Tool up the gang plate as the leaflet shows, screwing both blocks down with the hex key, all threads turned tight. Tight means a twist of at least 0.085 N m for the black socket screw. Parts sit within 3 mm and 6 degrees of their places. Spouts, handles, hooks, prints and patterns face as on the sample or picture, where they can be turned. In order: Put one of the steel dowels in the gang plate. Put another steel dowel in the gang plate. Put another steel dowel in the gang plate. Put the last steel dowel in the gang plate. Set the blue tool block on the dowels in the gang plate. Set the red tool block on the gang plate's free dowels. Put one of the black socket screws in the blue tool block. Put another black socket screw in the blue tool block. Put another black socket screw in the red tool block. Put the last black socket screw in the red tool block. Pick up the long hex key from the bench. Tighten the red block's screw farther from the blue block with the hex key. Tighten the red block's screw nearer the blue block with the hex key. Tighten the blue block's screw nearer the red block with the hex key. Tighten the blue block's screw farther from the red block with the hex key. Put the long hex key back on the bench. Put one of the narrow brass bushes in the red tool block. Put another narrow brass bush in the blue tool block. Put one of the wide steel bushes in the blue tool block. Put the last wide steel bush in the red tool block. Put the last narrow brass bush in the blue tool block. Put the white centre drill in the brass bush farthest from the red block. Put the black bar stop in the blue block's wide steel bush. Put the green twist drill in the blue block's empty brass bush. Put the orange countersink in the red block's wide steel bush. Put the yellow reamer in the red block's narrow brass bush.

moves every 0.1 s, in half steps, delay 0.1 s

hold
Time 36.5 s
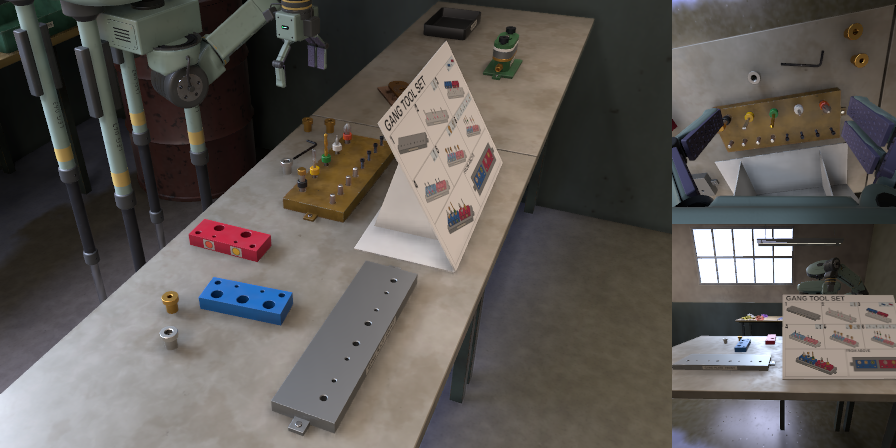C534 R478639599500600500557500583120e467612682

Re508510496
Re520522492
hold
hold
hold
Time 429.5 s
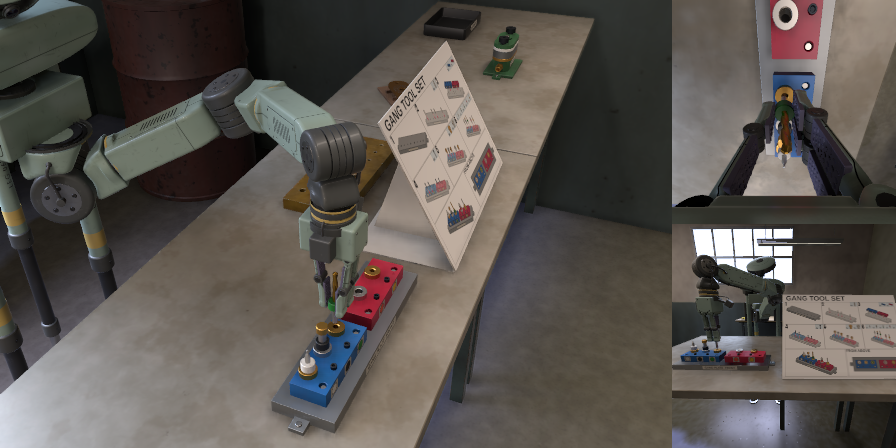C534 R496663441500600500591500459018e455619519

R499500502
hold
R500502500
R500506500
R500508500
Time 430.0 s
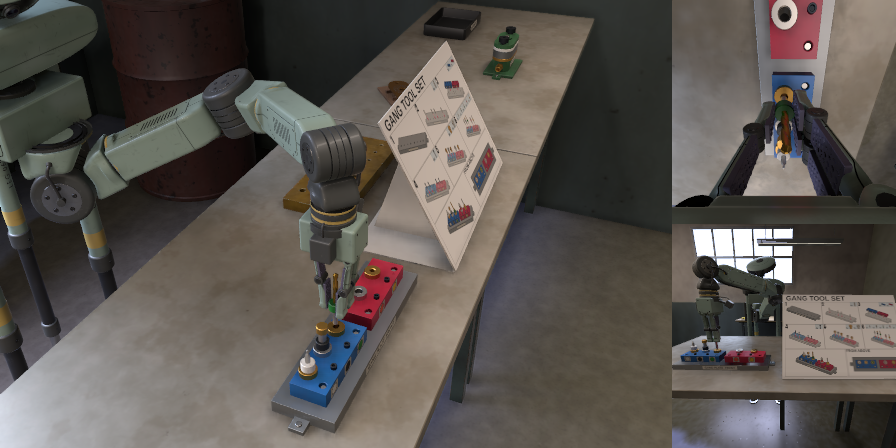C534 R496663441500600500591500459018e455619520

R499508502
R499508502
R500510500
hold
hold
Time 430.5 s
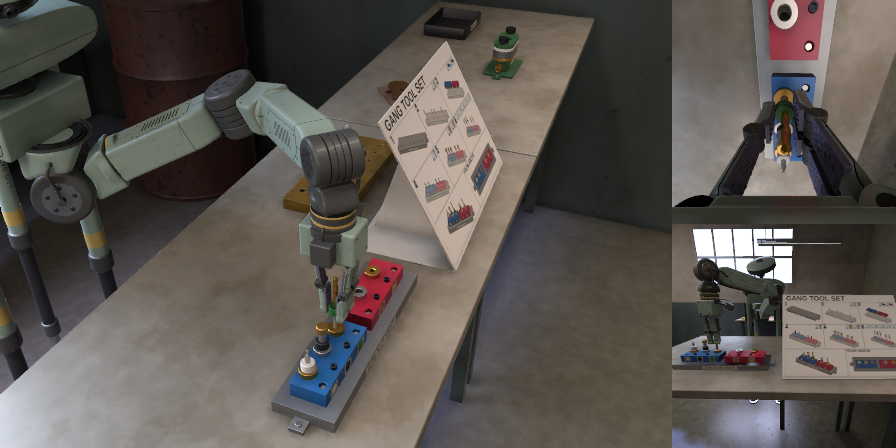C534 R496665441500600499591499459018e455620520

hold
R500512500
R500522500
R500526500
R500530500
R500530500
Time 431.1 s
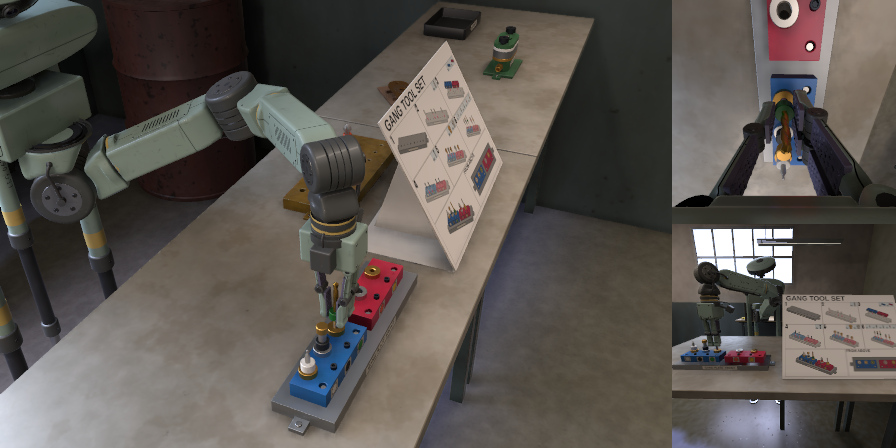C534 R496668441501600499591499459018e456621521

R500530500
R500526500
R500522500
hold
hold
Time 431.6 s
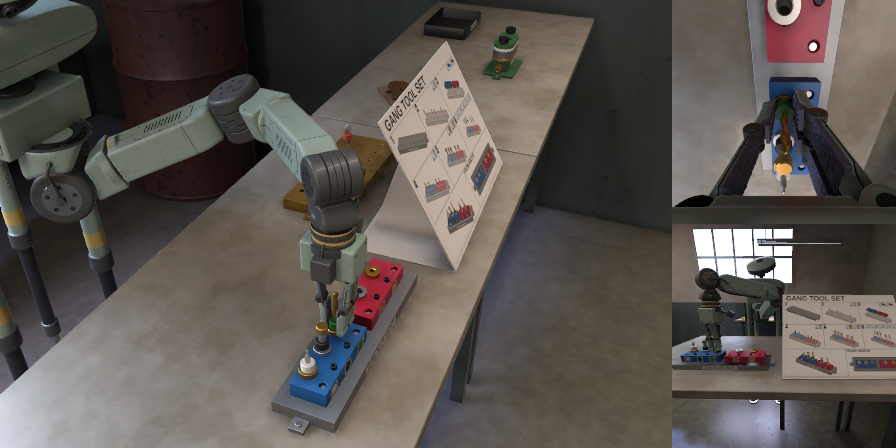C534 R496672441501600499591499459018e456623522

R502510501
R502502501501500503514
R500500500
hold
hold
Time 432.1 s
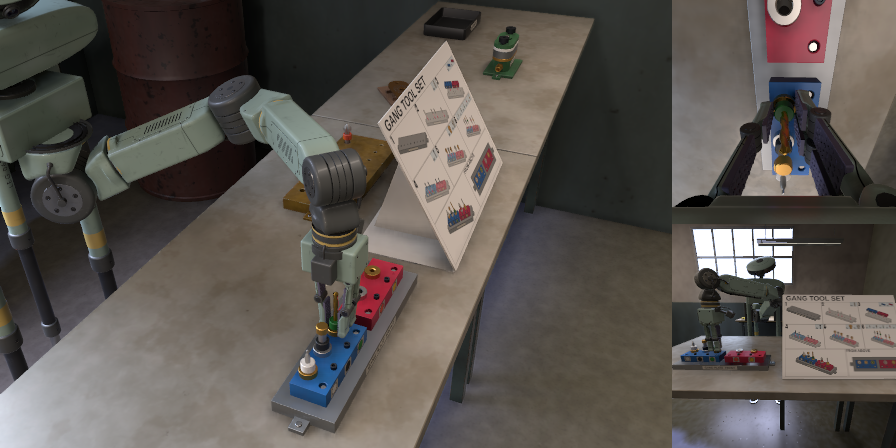C534 R496672441500600500591500459026e456623521

hold
hold
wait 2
R502482501
R502466501
R500458500
